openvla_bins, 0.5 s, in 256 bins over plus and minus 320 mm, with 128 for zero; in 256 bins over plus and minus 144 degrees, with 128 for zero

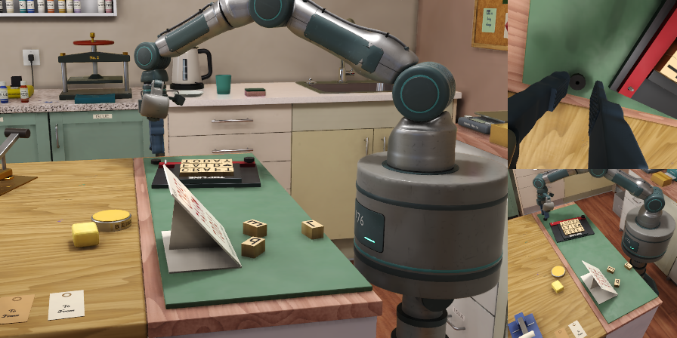R -260 -54 1743, 4 99 13, 25 11 -96, 34. Base. Camera 429, 0 -97 -24

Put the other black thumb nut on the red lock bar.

127 129 128 128 126 128 95 128 128 128
